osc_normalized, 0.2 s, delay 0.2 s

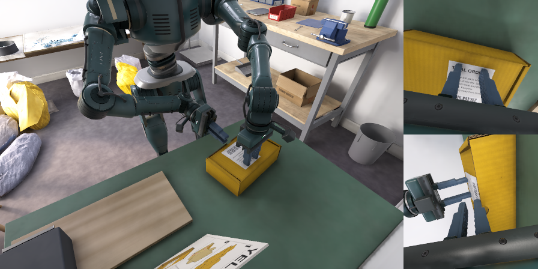R 475 -38 85, 96 19 -20, -20 -5 -98, 12. L 587 -17 78, 1 0 -100, 19 -98 0, 30. Base. Camera 890 -380 580, -63 39 -67, 54 84 -1

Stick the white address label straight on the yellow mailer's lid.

[-0.002, -0.204, 0.081, 0.004, -0.010, 0.001, 0.09, -0.110, -0.026, 0.022, 0.000, 0.000, 0.000, 0.45, 0.000, 0.000, 0.000]
